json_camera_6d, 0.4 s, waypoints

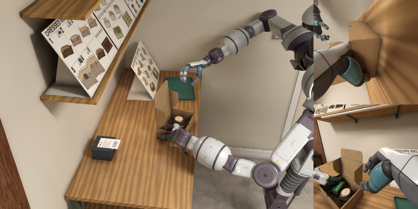R 200 -140 2094, -33 94 -7, -93 -33 -16, 32, tips 21 32 153, 30 84 155, 6 84 154. L 33 174 1979, -75 20 63, -45 54 -71, 3, tips 21 -42 153, 29 -66 154, 6 -65 155. Base. Camera 2149, 0 -82 -57
{"right": {"position": [0.200, -0.140, 2.094], "rotation": [0.175, -0.011, -0.984, -0.929, -0.333, -0.162], "gripper": 0.032, "thumb": [0.021, 0.032, 0.153], "index": [0.030, 0.084, 0.155], "middle": [0.006, 0.084, 0.154]}, "left": {"position": [0.033, 0.174, 1.979], "rotation": [0.485, 0.816, 0.314, -0.448, 0.540, -0.712], "gripper": 0.003, "thumb": [0.021, -0.042, 0.153], "index": [0.029, -0.066, 0.154], "middle": [0.006, -0.065, 0.155]}, "base": [0.000, 0.000, 0.000]}

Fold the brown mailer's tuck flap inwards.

{"right": {"position": [0.199, -0.141, 2.094], "rotation": [0.204, 0.004, -0.979, -0.935, -0.296, -0.196], "gripper": 0.032, "thumb": [0.021, 0.032, 0.153], "index": [0.029, 0.084, 0.155], "middle": [0.006, 0.085, 0.154]}, "left": {"position": [0.033, 0.179, 1.983], "rotation": [0.468, 0.820, 0.328, -0.454, 0.542, -0.708], "gripper": 0.000, "thumb": [0.025, -0.070, 0.142], "index": [0.029, -0.052, 0.149], "middle": [0.007, -0.052, 0.148]}, "base": [0.000, 0.000, 0.000]}
